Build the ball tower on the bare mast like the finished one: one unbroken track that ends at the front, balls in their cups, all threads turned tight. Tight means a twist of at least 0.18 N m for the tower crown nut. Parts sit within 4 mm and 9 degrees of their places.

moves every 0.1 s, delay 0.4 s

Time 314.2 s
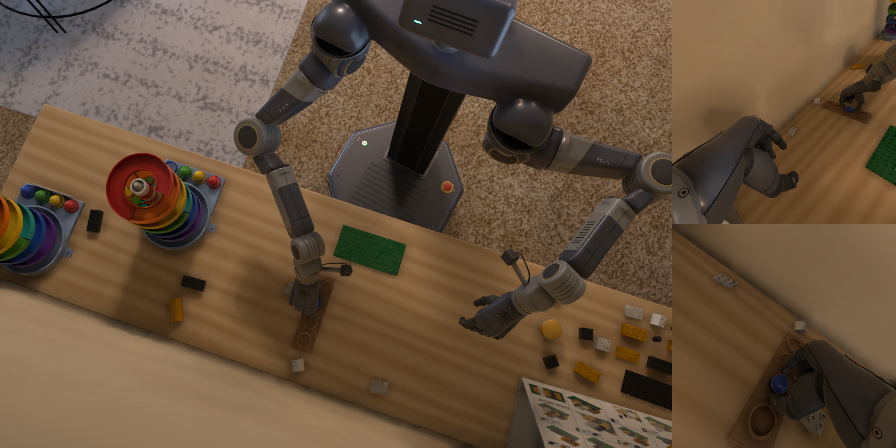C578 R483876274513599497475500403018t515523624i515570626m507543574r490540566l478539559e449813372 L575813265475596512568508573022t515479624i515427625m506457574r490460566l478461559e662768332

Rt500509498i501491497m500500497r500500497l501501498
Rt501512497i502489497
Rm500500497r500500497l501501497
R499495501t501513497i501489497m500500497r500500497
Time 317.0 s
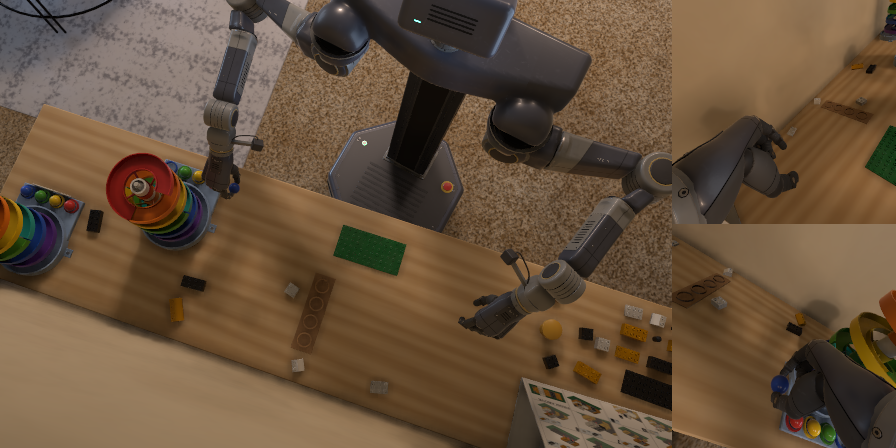C578 R427851350513599494461500408014t515526624i515566625m507544563r490542556l478542551e444793454 L575813266475596512568508573022t515479624i515427625m506457574r490460566l478461559e662769332

R459499534501503501500e504504502
R458502529501503501500e498505496
R455506524500503500500e492505490
R456511512500503500500e485506482
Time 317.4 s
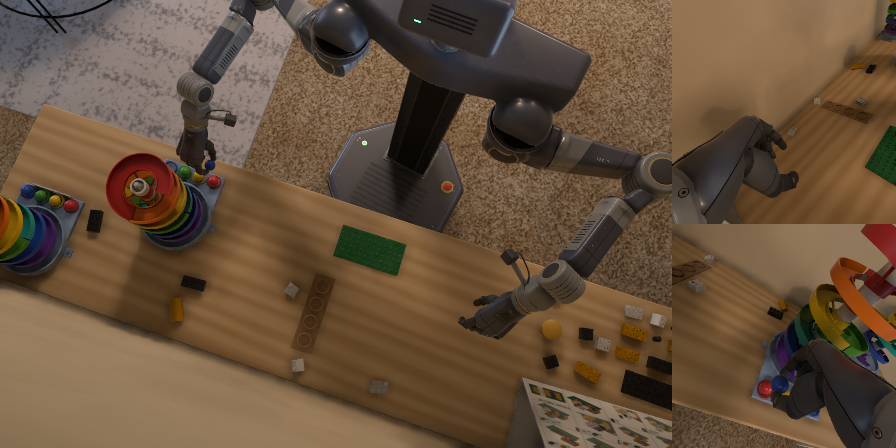C578 R408850368513599494457500409014t515526624i515566625m507544563r490542556l478542551e450790461 L575813266475596512568508573022t515479624i515427625m506457574r490460566l478461559e662769332

R460516496e479509473
R470518485500502501500e480507473
R481515484
R490509488501501501500
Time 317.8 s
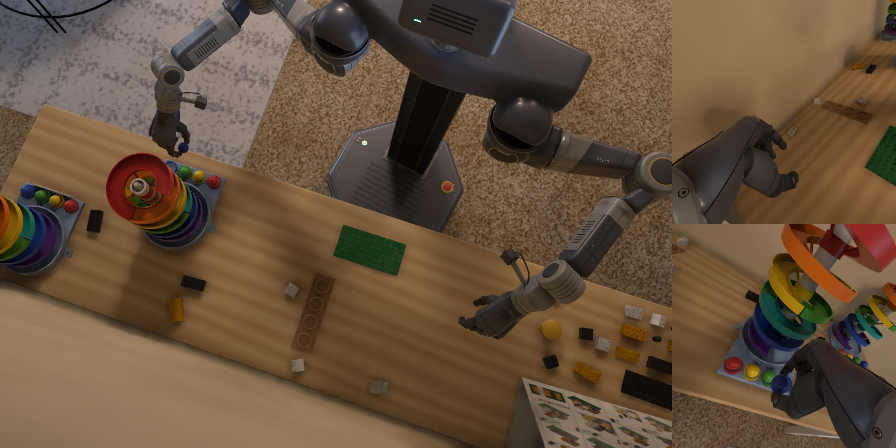C578 R391851379513599493454500411014t515526624i515566625m507544563r490542556l478542551e449792460 L575813266475596512568508573022t515479624i515427625m506457574r490460566l478461559e662768332

R495503494
R498500498
R500500499
R501500499
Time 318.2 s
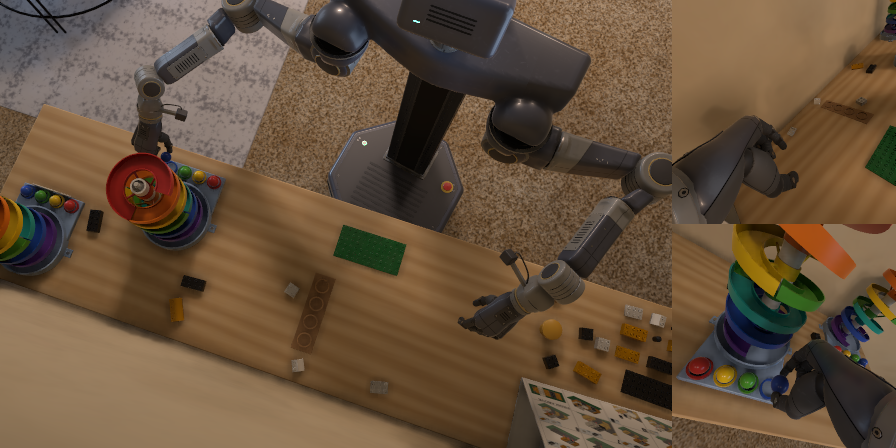C578 R376859374513599493451500413014t515526624i515566625m507544563r490542556l478542551e441795449 L574813266475596512568508573022t515479624i515427625m506457574r490460566l478461559e662769332

hold
R501499500499500500500
hold
hold
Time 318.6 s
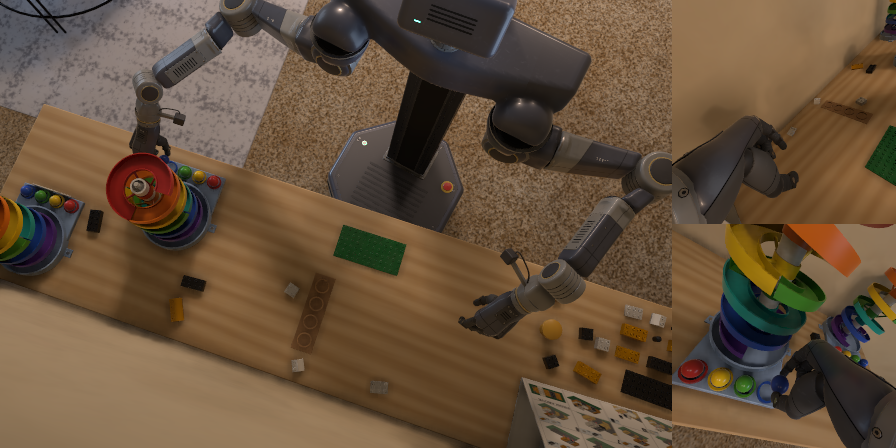C578 R375860373512599494451500413014t515526624i515566625m507544563r490542556l478542551e440796447 L575813266475596512568508573022t515479624i515427625m506457574r490460566l478461559e662769332

hold
hold
hold
R501500501
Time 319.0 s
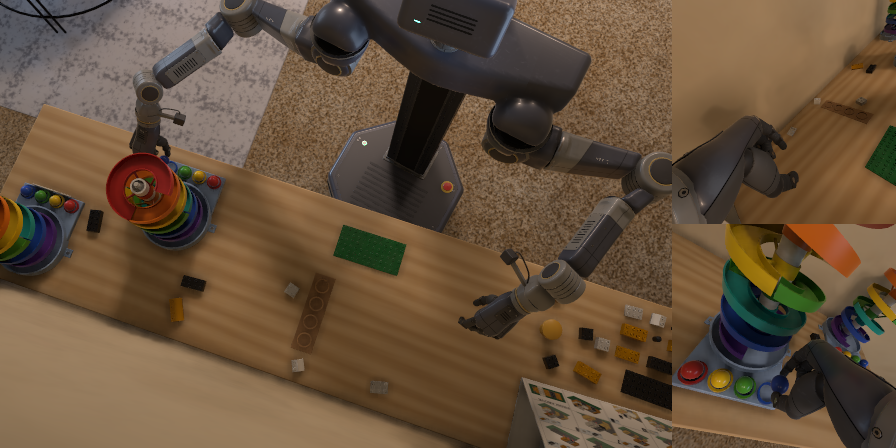C578 R375860373512599493451500413014t515526624i515566625m507544563r490542556l478542551e440796447 L575813266475596512568508573022t515479624i515427625m506457574r490460566l478461559e662769332

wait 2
R501499500
R501501500
R501513501
R500524501
R499525501
R499521501
R501516501
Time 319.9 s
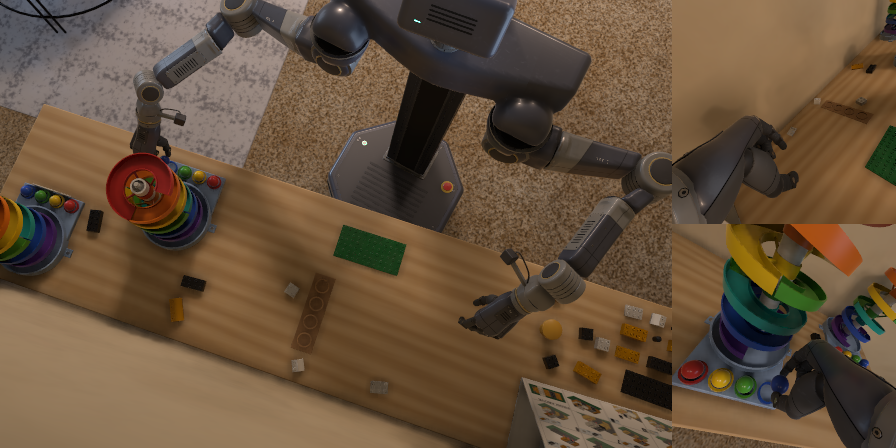C578 R375861373512599493451500413014t515526624i515566625m507544563r490542556l478542551e440797447 L575813266475596512568508573022t515479624i515427625m506457574r490460566l478461559e662769332

R501511501e499502497
Re498499498
R500500500
hold
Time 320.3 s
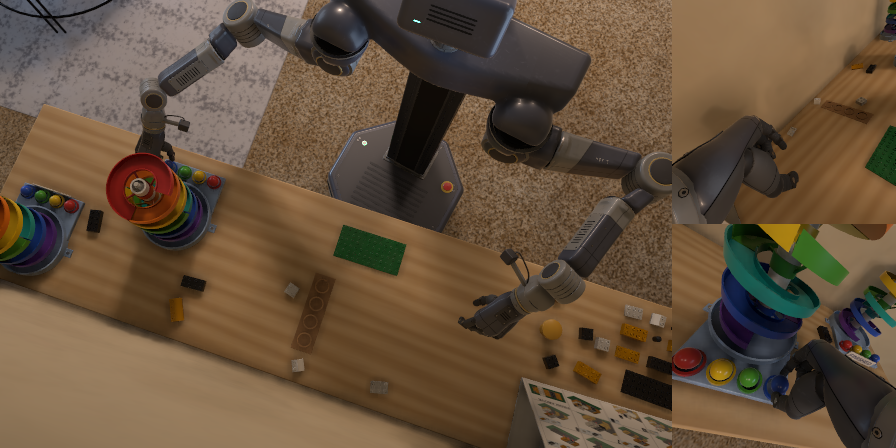C578 R375872373512599493451500413014t515526624i515566625m507544563r490542556l478542551e441803443 L575813266475596512568508573022t515479624i515427625m506457574r490460566l478461559e662769332

hold
Rt501509498i501492498
Rt500503500i500497500
Rt500499500i500501500
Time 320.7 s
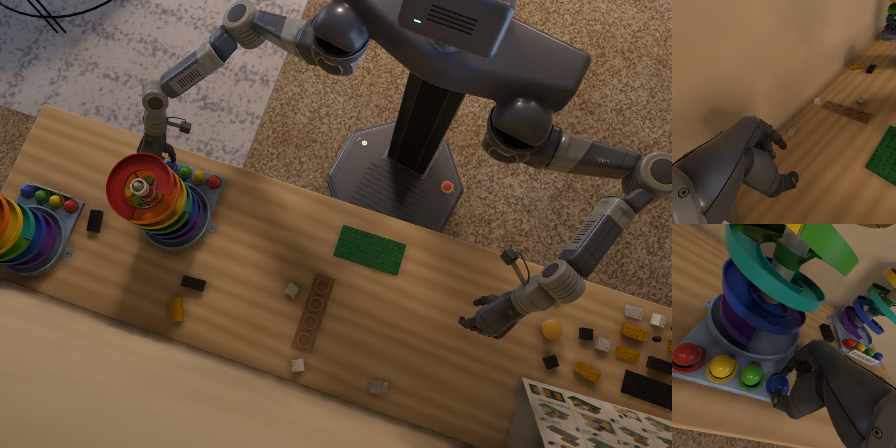C578 R375874373512599493451500413014t515526624i515566625m507544563r490542556l478542551e441803442 L575813266475596512568508573022t515479624i515427625m506457574r490460566l478461559e662768332

Rt500498500i500502500
Rt500497500i500503500
Rt500496500i500504500
Rt500497500m500500501
Ri500503500m500499505r500498503l500499501
Rm500498507r500498506l501497504
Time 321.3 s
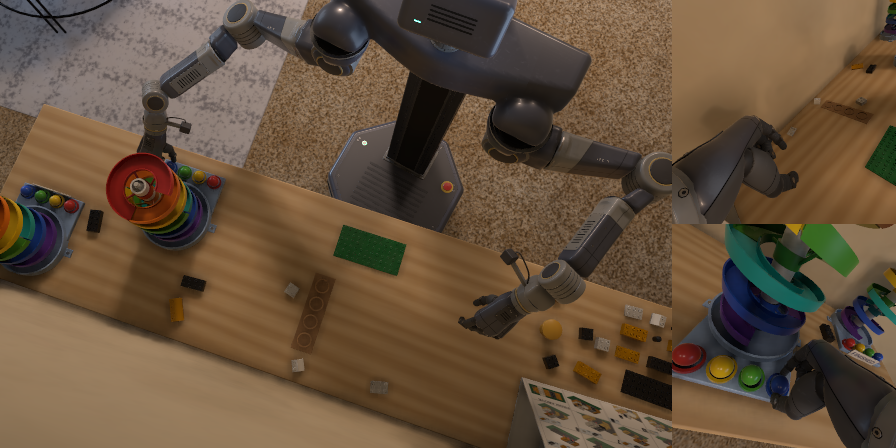C578 R375874373512599493451500413017t515524624i515568625m507544563r490542556l478542551e441803442 L575813266475596512568508573022t515479624i515427625m506457574r490460566l478461559e662769332

Rm499499508r500499505l501498506
Rm499500506r500500503l500499504
Rm500501504r500500502l500500503
Rr500500502
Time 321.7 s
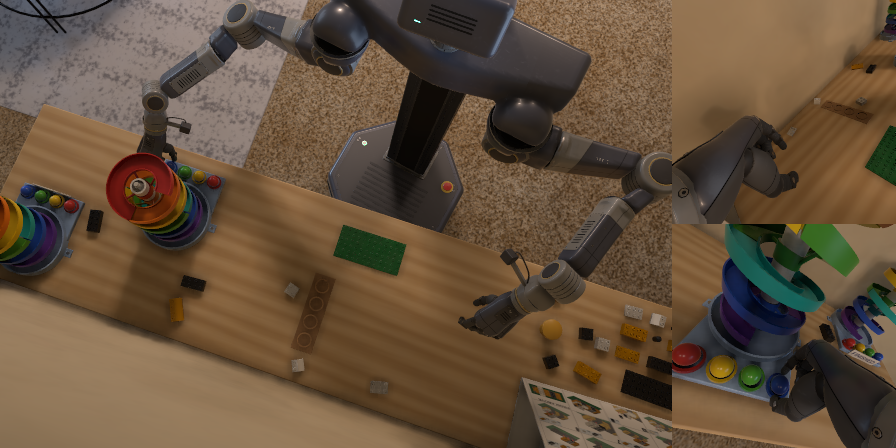C578 R375874373512599493451500413022t515521624i515572625m507544566r490541558l478542552e441803442 L575813266475596512568508573022t515479624i515427625m506457574r490460566l478461559e662769332

Rm500501502r500500502l501500502
Rr500500502
Rr500500502
Rr500500502l500499501 Lt500504501i500495502m500500505
Lt500513502i502488502m499495523
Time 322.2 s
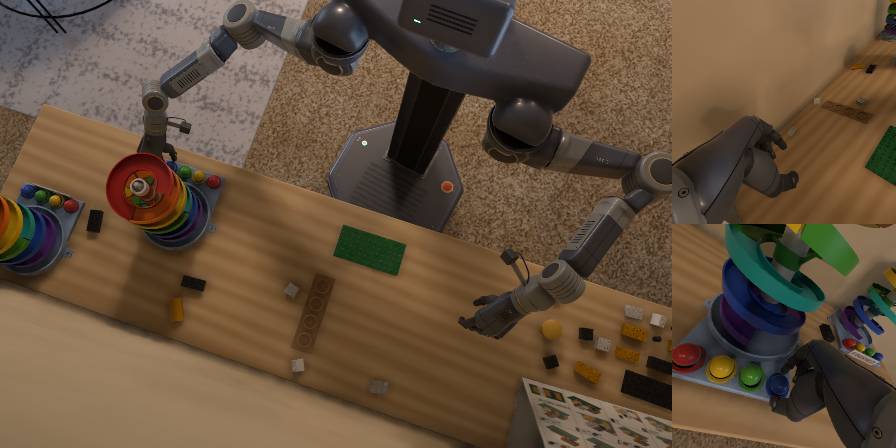C578 R375874373512599493451500413022t515521624i515573625m507543573r490540563l478540558e441803442 L575813266475596512568508573022t515479624i515427625m506457574r490460566l478461559e662769332

Lt500524501i505477501m498472544
Lt500527498i507474498m498448544
Lt500520496i506481497m501450527
Lt500511497i504490497m502463508
Li502497499m502481500
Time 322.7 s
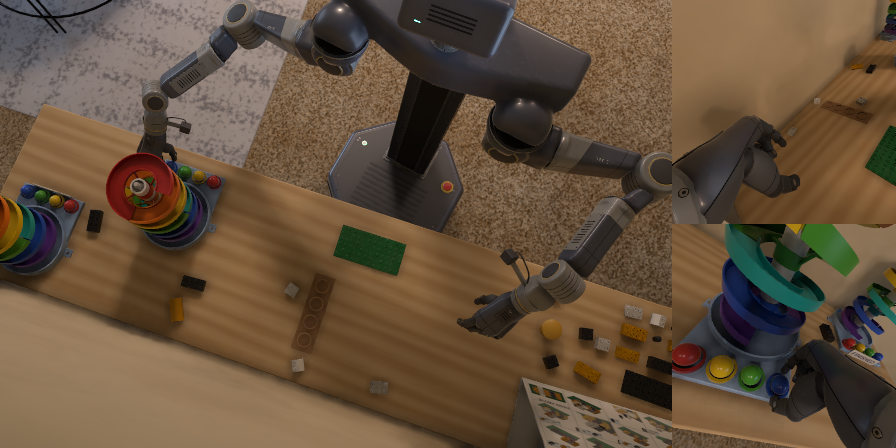C578 R375874373512599493451500413023t515521624i515573625m506544574r490540566l479539560e441803442 L575813266475596512568508573035t515487626i516418627m506456589r490460566l478461559e662769332

hold
hold
R501490501 L511506499500501499500t500490501i500504500m500505500
R502479503 L521512496499502498500t500484502i500512501m500513501
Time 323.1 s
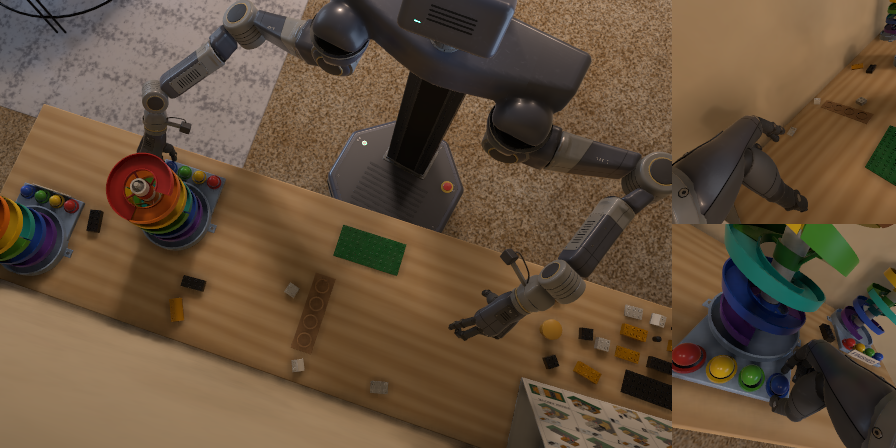C578 R375874373512599493451500413023t515521624i515573625m506544574r490540566l478539560e441803442 L575813266475596512568508573096t515511623i523397625m506400626r490460566l478461559e662769332

R507470509 L531518494499504497500m500513500
R514466515 L538522492498505496500t500494500i500507499m500511500e502515509
R525466514499498499500e513483529 L541524492498505496500t500497500i500500499m500505500e501513511
R535467510498496498500 L541524492498504495500i500503500
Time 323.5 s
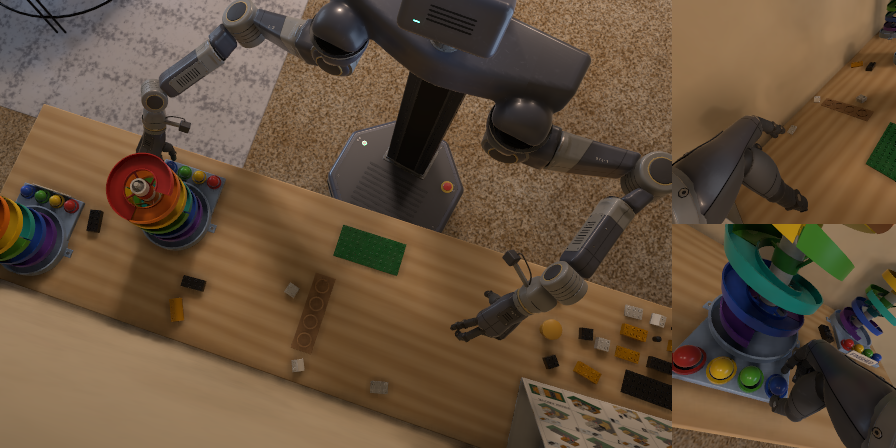C578 R375871373512599493451500413023t515521624i515573625m506544574r490540566l478539560e441803443 L577815265477597512569508572094t515507624i523399626m506397625r490460566l478461559e662770333

R540469507498496498500 L540525491498504495500t500495500i500501500m500502500
R539470504498496499500e518483525 L540524491498505496500t500499500i500502500m500501500
R536472499498495499500e506453520 L536522492498505496500t500497500m500502500
R532475496498495498500e496427511 L532519493498504496500t500502500m500499500
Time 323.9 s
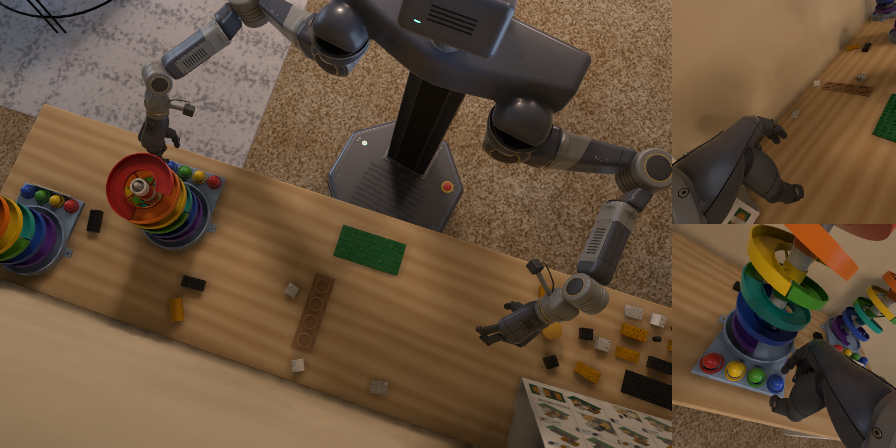C578 R383857378513599492453499412023t515521624i515573625m506544574r490540566l478539560e445796453 L594825261483598511574506567073t515497624i524408626m506410625r490460566l478461559e663777337

R529476494498497498500e497429503 L532519493498503496500m500499500e500502500
R530474487497497498500e500448498 L535521493498504496500e498509497
R532471480497496498500e501464496 L539523492498505496500e496513496
R530469475498495498500e498474493 L540524492498504495500e496510494
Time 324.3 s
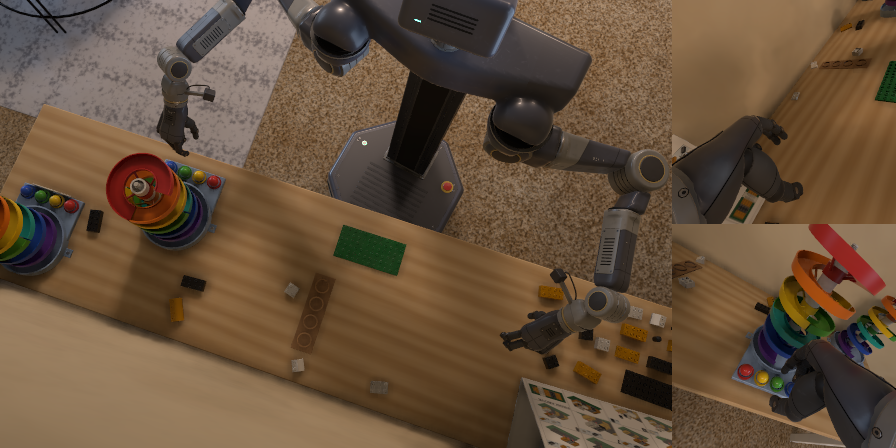C578 R400844378514599490459497409023t515521624i515573625m506544574r490540566l478539560e451784465 L611835257490599509579503562068t515494624i523410626m506411625r490460566l478461559e663783339

R528471471498495498500e495481490 L540525492497504495500e496509492
R525473467497496498500e492488488 L538523492497504496500e495508490
R522473466497496498500e489495488 L533519493498504496500
R520475467498496498500e487501488 L526515495498503497500
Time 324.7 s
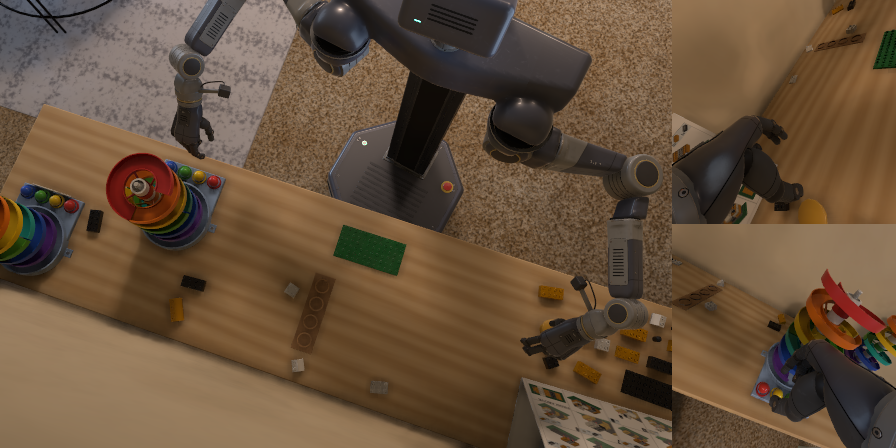C578 R414832371517598488464495407023t515521624i515573625m506544574r490540566l478539560e451759465 L627845253496600506582500557071t515496624i523410626m506410625r490460566l478461559e662787338

R518478470498497499500e487502487 L517509497498502498500
R515483477498497499500e489504489 L507504500
R509488486e492505492 L502500501
R504494494
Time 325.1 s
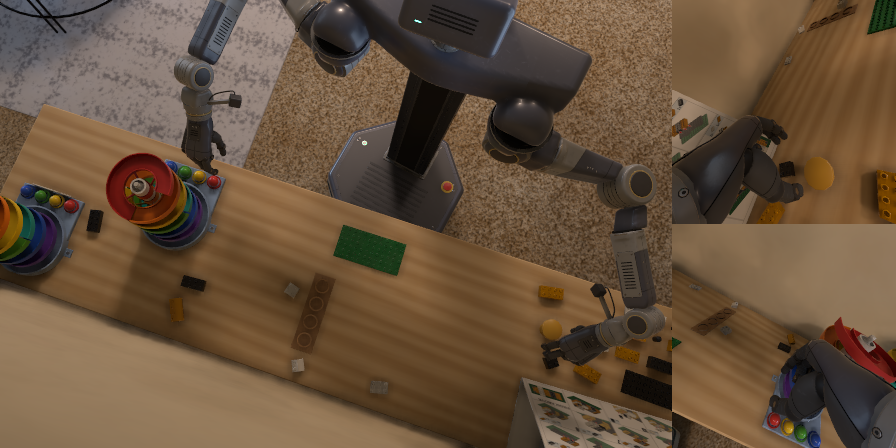C578 R425819356521597486470493405023t515521624i515573625m506544574r490540566l478539560e448753460 L643855249502600503586497552071t515496624i523410626m506410625r490460566l478461559e660791334

hold
hold
hold
hold
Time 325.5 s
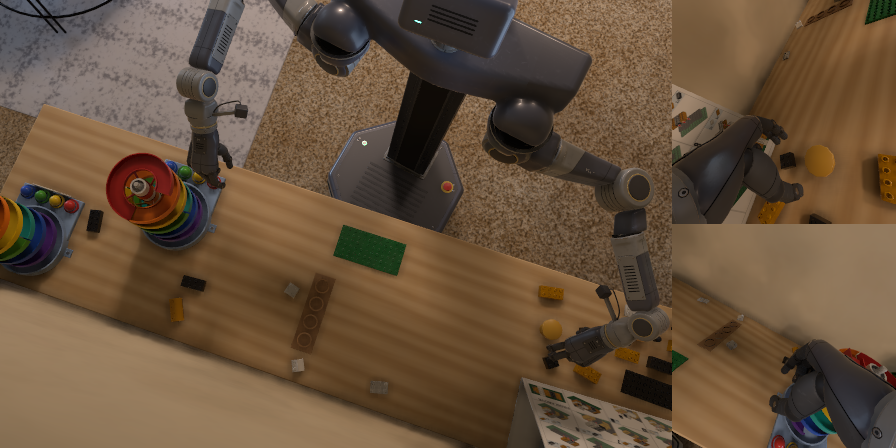C578 R430813347522596485473492404023t515521624i515573625m506544574r490540566l478539560e443754455 L646857249503600502586496551071t515496624i523410626m506410625r490460566l478461559e659792332

R499500502
R498501502 L499499501
hold
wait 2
R500498501 L500498501
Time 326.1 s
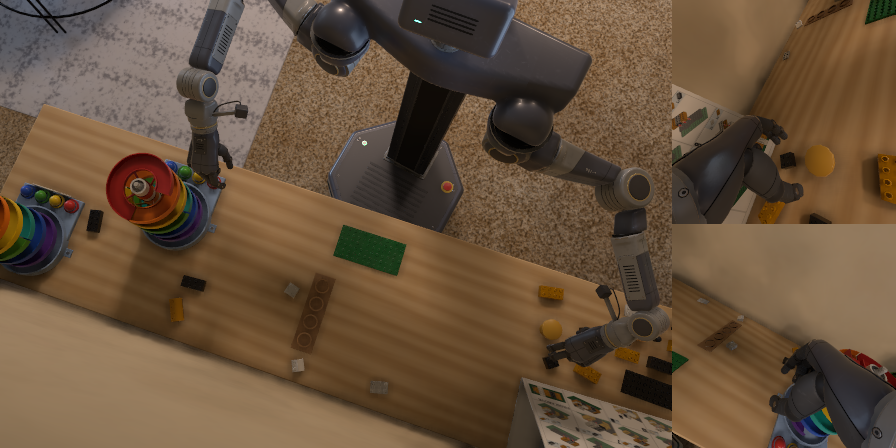C578 R430813347522596485473492404023t515521624i515573625m506544574r490540566l478539560e443754454 L646857249503600502586496551071t515496624i523410626m506410625r490460566l478461559e659792332

R500493501e500495500 L500493501e500494499
R500486501e500486500 L500485501e500486499
R500479501e500480500 L500479501e500481499
R501474501e500479500 L500474501e500478500
R500475501e500479500 L500475501e500478500
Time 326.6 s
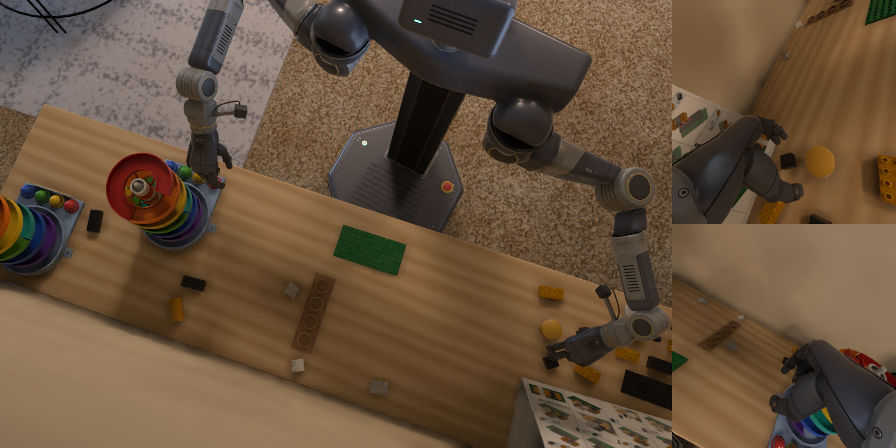C578 R430812347522596485473492404023t515521624i515573625m506544574r490540566l478539560e442754455 L646857249503600502586496551071t515496624i523410626m506410625r490460566l478461559e659791333

R500479502e500479500 L500478501e500479499
R500481502e500479500 L500480501e500480499
R500480501e500480499 L500480501e500480499
R500480501e499481499 L500481501e500481499
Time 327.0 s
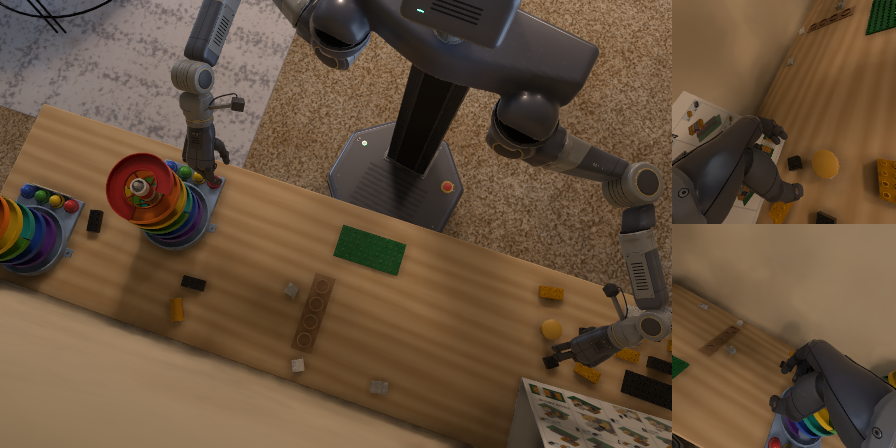C578 R430802347522596485473491404023t515521624i515573625m506544574r490540566l478539560e443747455 L646846249503600502586496551071t515496624i523410626m506410625r490460566l478461559e659784333

R500483501e499482499 L500483501e499482499
R500490501e499486499 L500489501e499486498
Re499494499 Le499494499
hold
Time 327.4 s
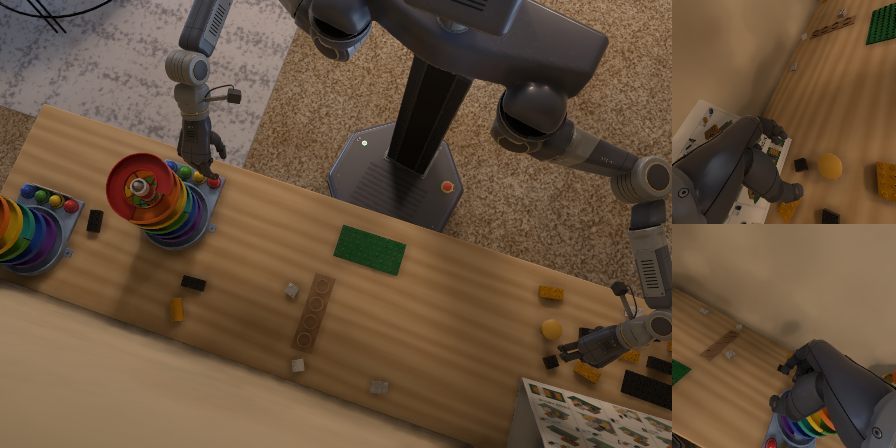C578 R430793347522596485473492404023t515521624i515573625m506544574r490540566l478539560e443737455 L646838249503600502586496551071t515496624i523410626m506410625r490460566l478461559e659774333

hold
hold
hold
hold
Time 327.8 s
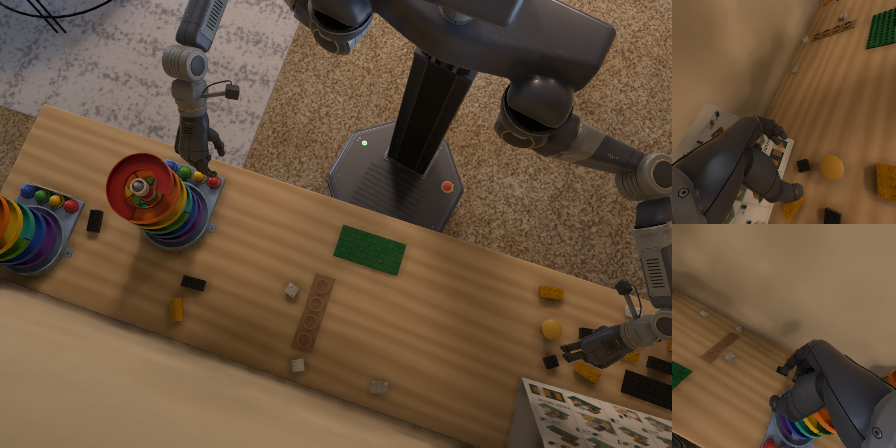C578 R430790347523596485473492404023t515521624i515573625m506544574r490540566l478539560e442732454 L646834249503600502586496551071t515496624i523410626m506410625r490460566l478461559e659768332

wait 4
L499518506
L497537510
L496546512
L497548513e492522503
L497550512e490521500
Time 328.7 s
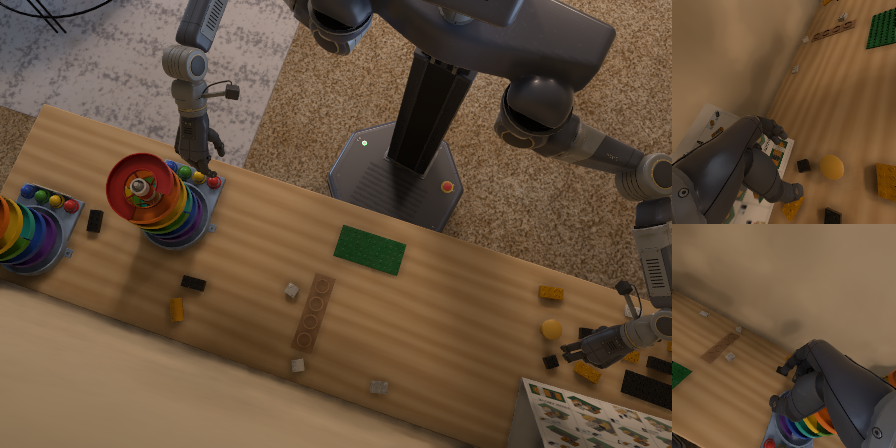C578 R430790347522596485473492404023t515521624i515573625m506544574r490540566l478539560e442732455 L646835249503600502586496551071t515496624i523410626m506410625r490460566l478461559e659769333

L497548510e487523497
L497543507e486521494
L499536504
L500526502
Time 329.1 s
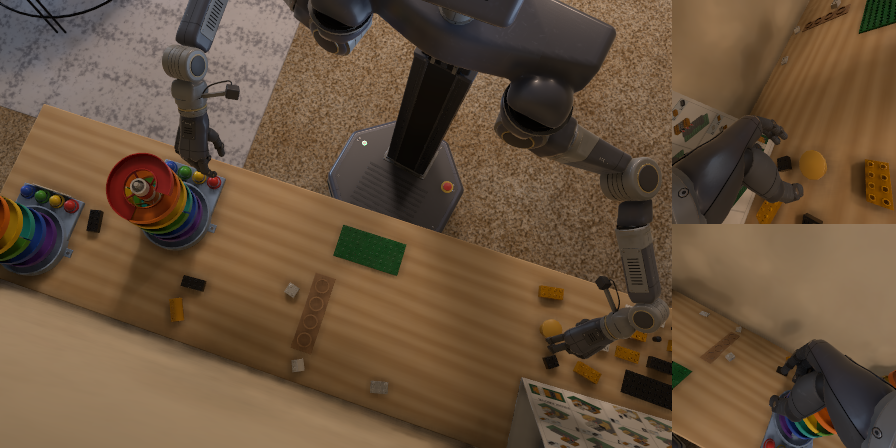C578 R430790347522596485473492404023t515521624i515573625m506544574r490540566l478539560e442732455 L645856254503600502586496551071t515496624i523410626m506410625r490460566l478461559e656779335

L500517501
L500508501
hold
hold
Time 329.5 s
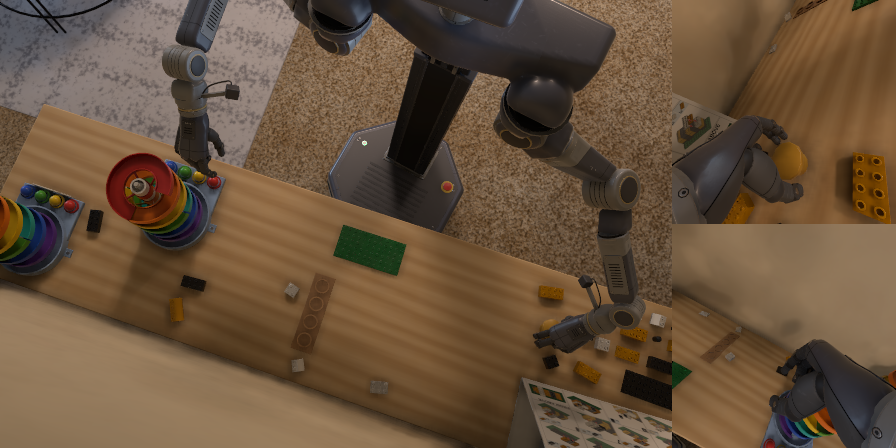C578 R430790347522596485473492404023t515521624i515573625m506544574r490540566l478539560e442732455 L644874257503600502586496551071t515496624i523410626m506410625r490460566l478461559e650788332

Lt500496500i500503500m500504500
Li500504500m500505500
Lt500495500m500505500
Lt500496500i500504500m500505500
Lt500496500i500504500m500505500
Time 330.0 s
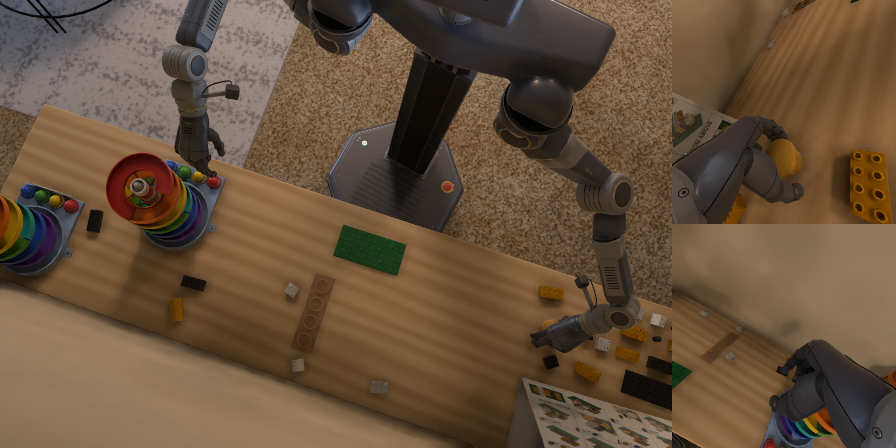C578 R430790347522596485473492404023t515521624i515573625m506544574r490540566l478539560e442732455 L644878257503600502586496551071t515496624i523410626m506410625r490460566l478461559e647790330

Lt500496500i500504500m500505500
Lt500496500i500504500m500505500
Lt500496500i500505500m500505500
Lt500496500m500505500
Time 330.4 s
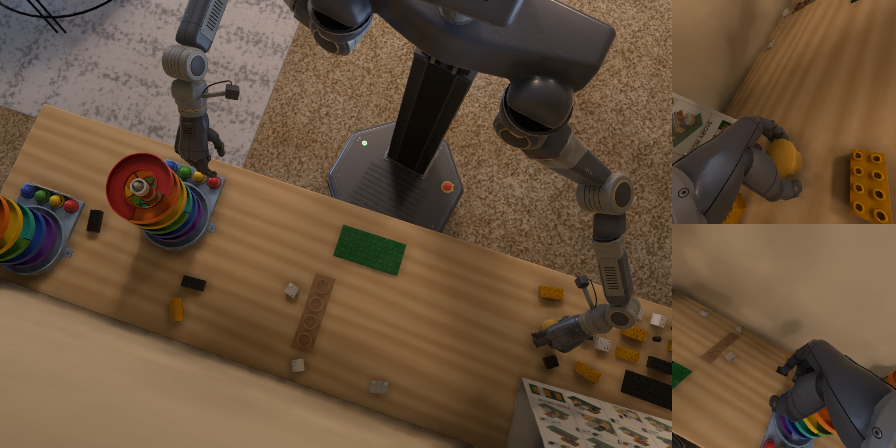C578 R430790347522596485473492404023t515521624i515573625m506544574r490540566l478539560e442732455 L644878257503600502586496551061t515491624i523414626m506416625r490460566l478461559e647790330

Lt500496500i500505500m500505500
Lt500496500i500505500m500505500
Lt500496500i500506500m500505500
Lt500496500i500506500m500505500
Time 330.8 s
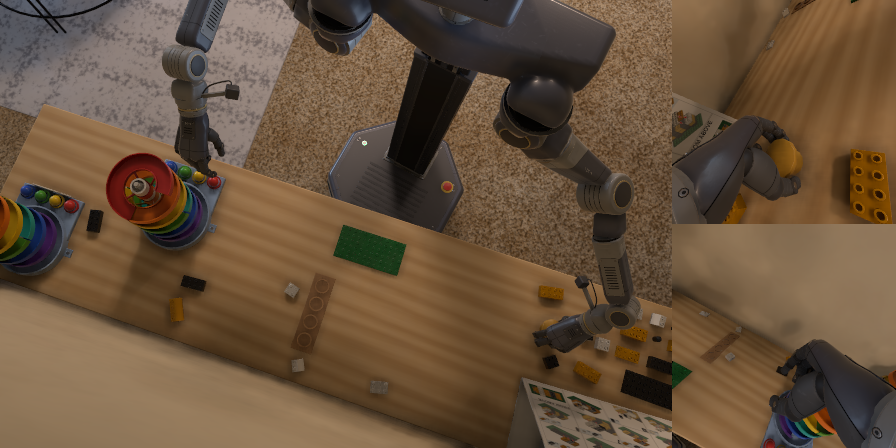C578 R430790347522596485473492404023t515521624i515573625m506544574r490540566l478539560e442732455 L644878257503600502586496551051t515487624i523419626m506422626r490460566l478461559e647790330

Lt500496500i500506500m500505500
Lt500501500i500506500m500500499
Lt500496499i500502499m500503499
Lt501487498i500505499m500506498r500500498l501500498
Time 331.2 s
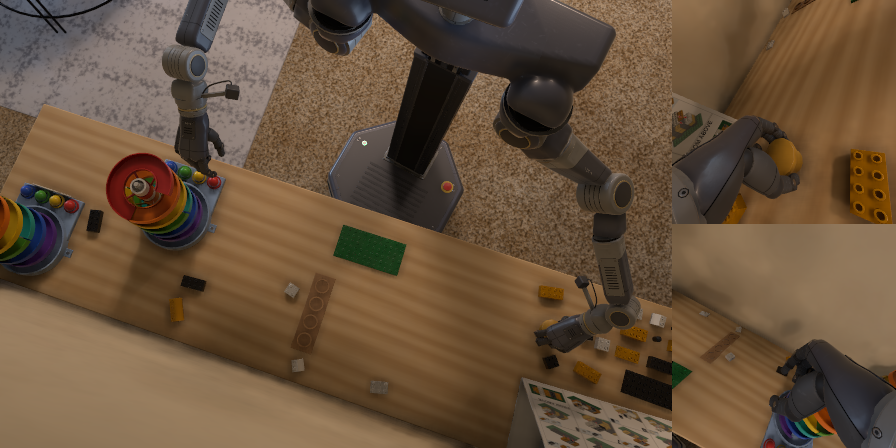C578 R430790347522596485473492404023t515521624i515573625m506544574r490540566l478539560e442732455 L644878257503600502586496551039t515482625i523427626m506428626r490460566l478461559e647790330

Lt502479495i499508497m500509497r500500497
L500499501t501485497i499507498l501500497
L500492501i499509498m500509497r500500497
L499483500i499510498r500500497l501500498
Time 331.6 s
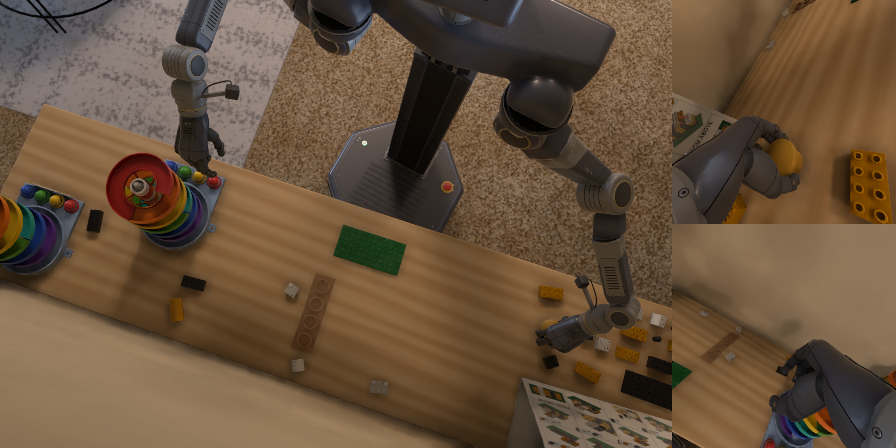C578 R430790347522596485473492404023t515521624i515573625m506544574r490540566l478539560e442732455 L644878257503600502586496551036t515481624i524430626m506430625r490460566l478461559e647790330

L492474501t501487498m500510497l500500498
L483468503500499500500t501486498r500500497l500500498e516486517
L470468505500498500500l500500498e516485518
L460471506t501485497r500499497l500499498
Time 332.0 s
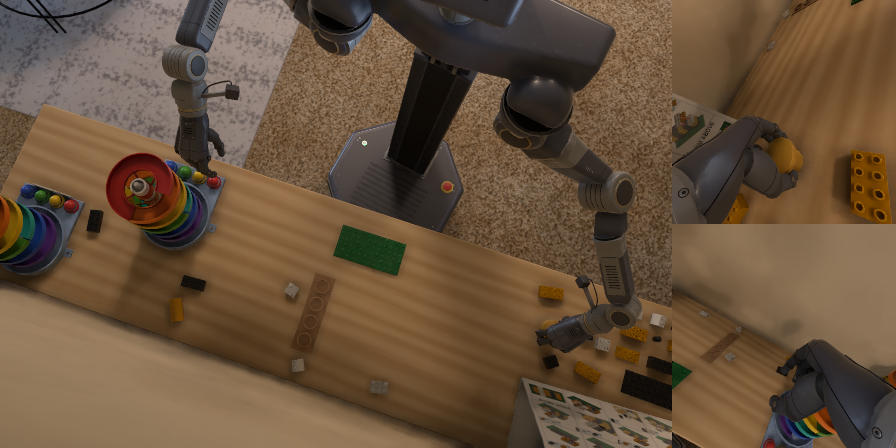C578 R430790347522596485473492404023t515521624i515573625m506544574r490540566l478539560e442732455 L644875257503600502586496551032t515477623i524430625m506430625r490460562l479461556e648789331

L454474506500498501500t501484497i498510498l500499498
L453476506500498501500r500499498e507490507
L453477506500498501500t501484497r500499498l500499498e506488501
L453478506500498501500t501483496i499511497m500510496e505488497
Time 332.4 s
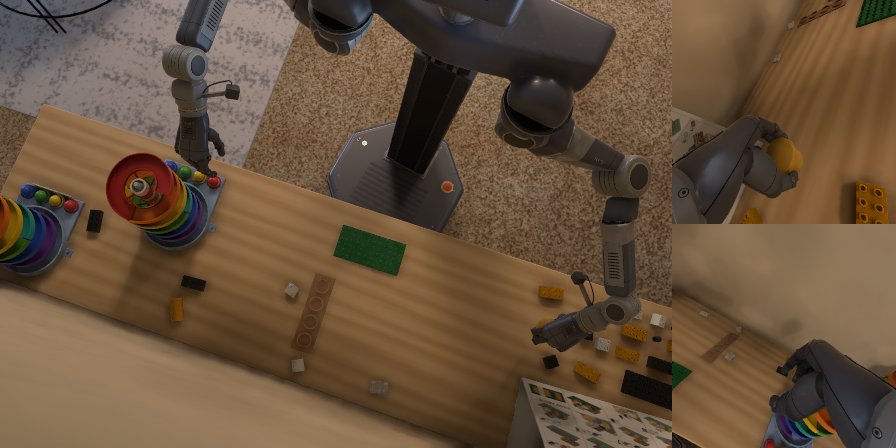C578 R430790347522596485473492404023t515521624i515573625m506544574r490540566l478539560e442732455 L634862258504600502585496552032t515478624i524430625m506431625r490460559l479461554e654784338

L452478507500498501500m500511496r500499499l500499499e504488493
L452477507500497501500t501482496r500498499
L453477506
L453478506500498501500i498512497
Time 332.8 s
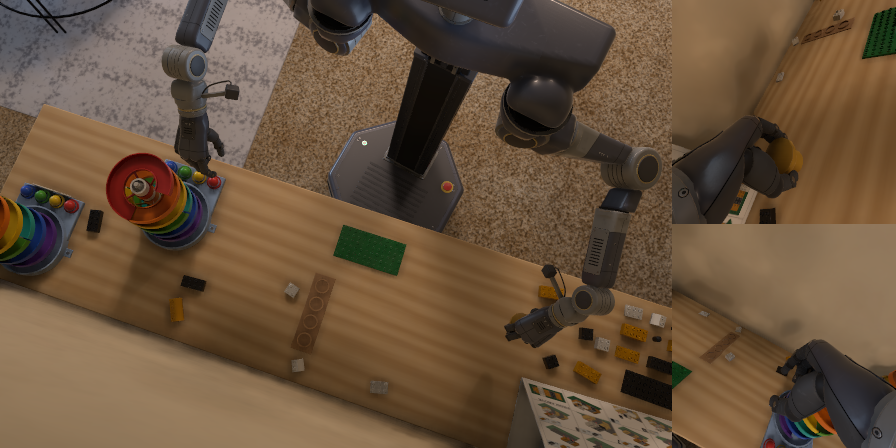C578 R430790347522596485473492404023t515521624i515573625m506544574r490540566l478539560e442732454 L613852260503600502584497555032t515478624i523430625m506431625r490459557l478459551e657780342

L453478506499497501500t501481496
L453477507e493489473
L453477507500498500500
L453478506500497501500
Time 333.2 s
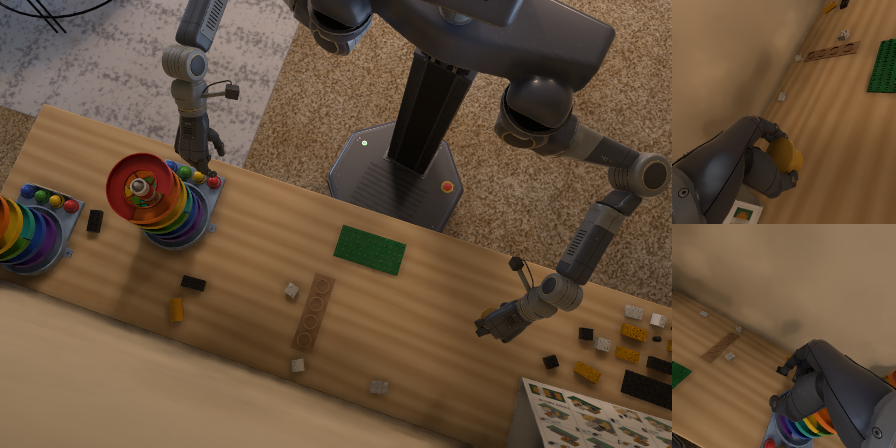C578 R430790347522596485473492404023t515521624i515573625m506544574r490540566l478539560e442732455 L591842263502600502582497557032t515477624i524430625m506431625r490457556l478458551e658774337

L453478506500497501500
L453478507
L453477507500498500500
L453477506500497501500e470496464
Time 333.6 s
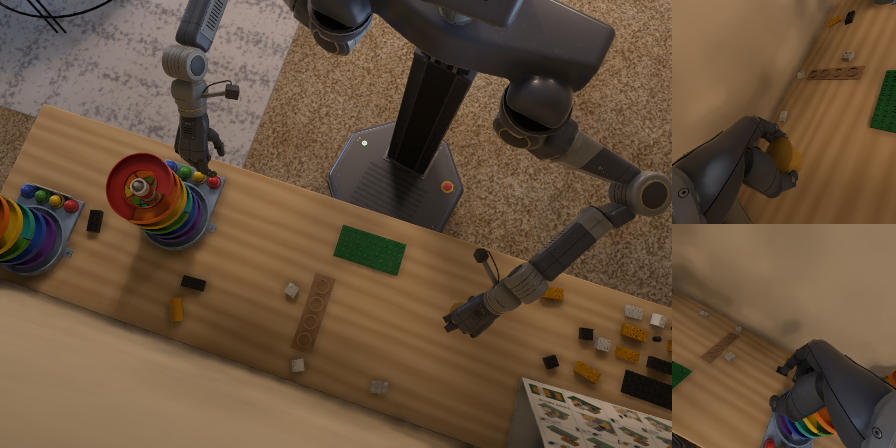C578 R430790347522596485473492404023t515521624i515573625m506544574r490540566l478539560e442732455 L570832266502600501580498560032t515477624i524430625m506431625r490457556l478458551e655770325

L454478506500497501500e467494465
L454478507499498500500e463494466
L453478507499498500500e458492467
L453478506500497501500e455490470
